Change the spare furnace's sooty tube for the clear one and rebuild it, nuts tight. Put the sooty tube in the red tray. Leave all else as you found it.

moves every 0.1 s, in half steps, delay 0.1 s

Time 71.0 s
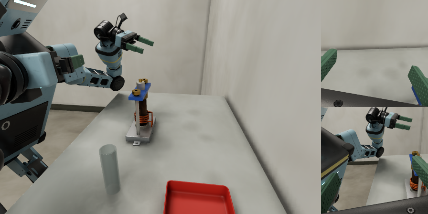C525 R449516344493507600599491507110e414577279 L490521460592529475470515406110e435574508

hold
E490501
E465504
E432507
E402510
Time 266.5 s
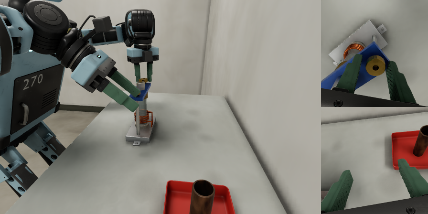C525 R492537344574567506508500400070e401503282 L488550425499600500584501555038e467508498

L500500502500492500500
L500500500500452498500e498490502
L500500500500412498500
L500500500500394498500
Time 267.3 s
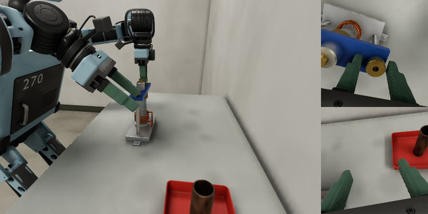C525 R492537344574567506508500400070e401503282 L488550425500600500492500600038e467506498

L500500500498390498500
L500500500498390498500
L500500500498390498500
L500500500500390498500
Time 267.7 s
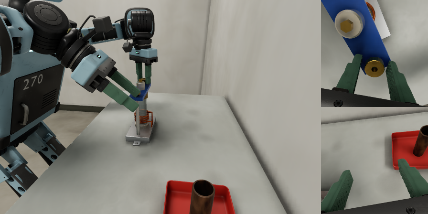C525 R492537344574567506508500400070e401503282 L488550425500600500421500561038e466504499

L500500500500390498500e498486498
L500500500498390498500
L500500500498390498500
L500500502500388498500
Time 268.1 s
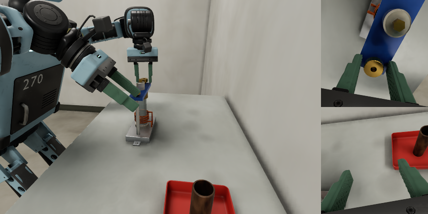C525 R492537344574567506508500400070e401503282 L488550425500600500404500473038e466501499

L500500502500388498500e498484496
L500500500498390498500
L500500500498390498500
L500500500500390498500
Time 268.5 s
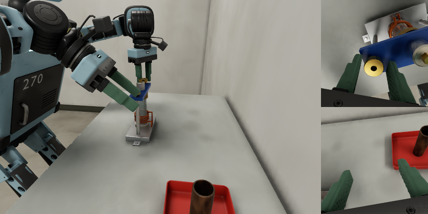C525 R492537344574567506508500400070e401503282 L488550425500600500447500415038e465499499

L502498500500390498500
L500500500500390498500e496482498
L500502500498390498500
L500500500498390498500
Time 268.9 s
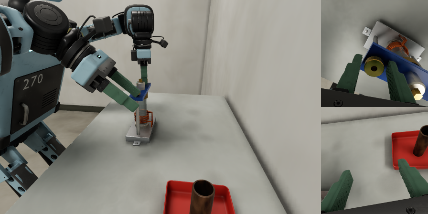C525 R492537344574567506508500400070e401503282 L488550425500600500527500404038e465496498

L500500502500390500500
L500500502500390498500
L500500500500396498500e494478497
L500498500500436500500
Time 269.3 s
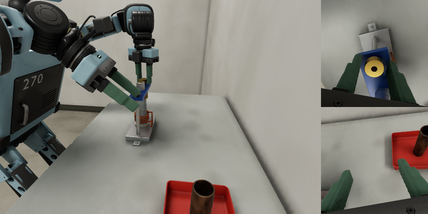C525 R492537344574567506508500400070e401503282 L488550426500600500589500454038e464494498

L500498500500478500500
L500502500500496500500
L500500500500500500462
hold
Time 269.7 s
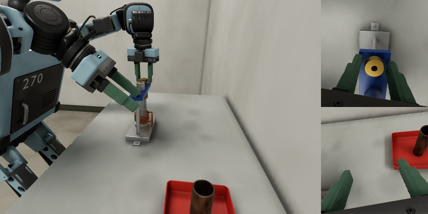C525 R492537344574567506508500400070e401503282 L488550425500600500596501472036e463491498

hold
hold
L500500500500508500500
L500500500500546500500
